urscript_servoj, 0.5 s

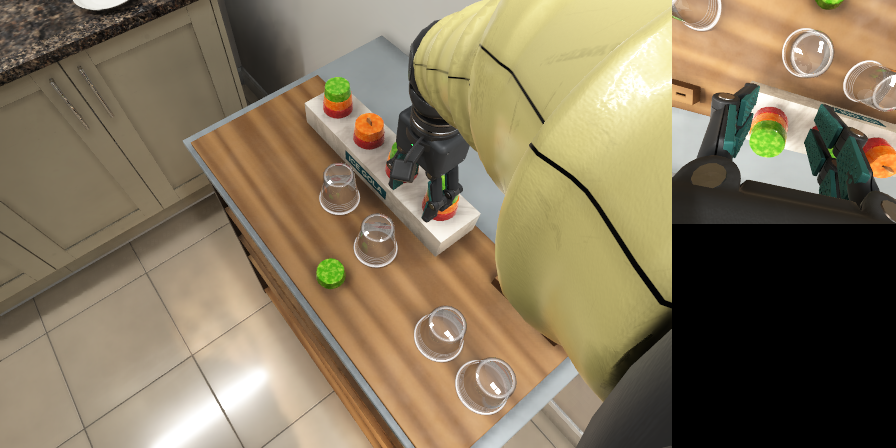R joints 151 7 14 102 -17 -52 49, 733 -154 1031, 0 -1 -100, 48 88 -1, 62. Torso joints 552. Camera 360 -203 1566, 44 23 -87, 41 -91 -3
servoj([2.6309, 0.1211, 0.2479, 1.7844, -0.3013, -0.9004, 0.8533])
rq_move(114)
set_torso([0.552])

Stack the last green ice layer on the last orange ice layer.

servoj([2.7217, 0.0263, 0.3345, 2.0226, -0.2488, -0.7458, 0.9830])
